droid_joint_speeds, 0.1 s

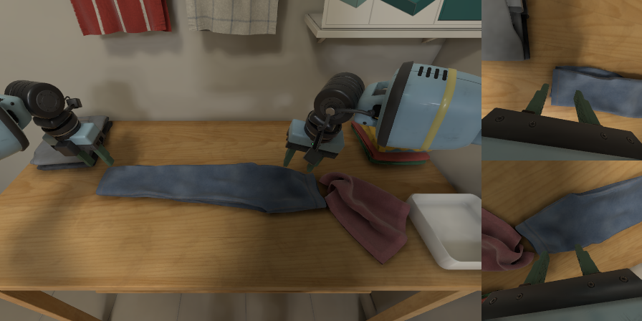R joints 122 33 -103 89 -89 68 -114, 590 -146 112, 18 14 -97, 16 97 17, 50. L joints 105 48 -81 68 86 -78 14, 631 386 82, 14 -11 -98, -8 -99 10, 49. Torso joints 412. Base. Head 0 45. Camera 192 0 521, 71 0 -71, 0 -100 0

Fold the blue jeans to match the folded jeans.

[0.01, 0.11, 0.00, 0.12, -0.05, -0.03, -0.15, 0.54, -0.01, 0.05, 0.01, 0.01, -0.03, 0.00, 0.12, 0.55, 0.000, 0.000, 0.000, 0.00, 0.00, 0.00]
